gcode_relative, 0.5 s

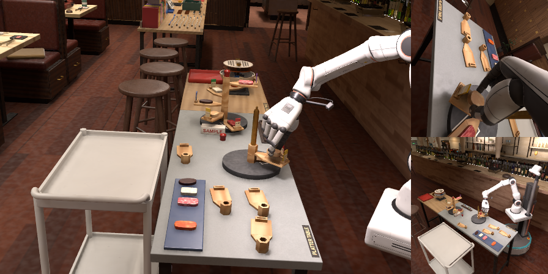R 579 -27 105, 24 -3 -97, 12 99 0, 19, tips 20 38 176, 21 94 178, 9 63 91, -14 60 81, -31 58 74. Base. Camera 52 1447 789, 45 -80 -39, -86 -51 5

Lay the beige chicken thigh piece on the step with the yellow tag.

G91 G1 X0.7 Y-0.5 Z-4.8 A-0.4 B-0.8 C0.0 S3.9
